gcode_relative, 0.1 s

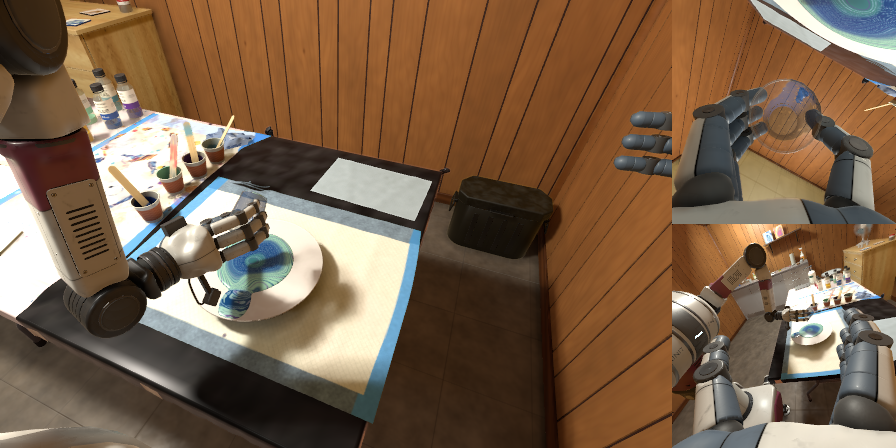R 533 -195 385, -4 100 -7, 97 2 -26, 126, tips 0 -75 145, 23 74 147, 0 74 147, -23 74 147. L 580 295 156, 94 -34 -11, 28 88 -38, 48, tips 0 34 144, 23 -27 146, 0 -32 147, -23 -27 146. Camera 206 24 548, 70 21 -68, 28 -96 0

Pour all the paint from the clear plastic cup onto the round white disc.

T2 G91 G1 X0.0 Y0.0 Z0.0 A0.0 B0.0 C0.0 S33.7
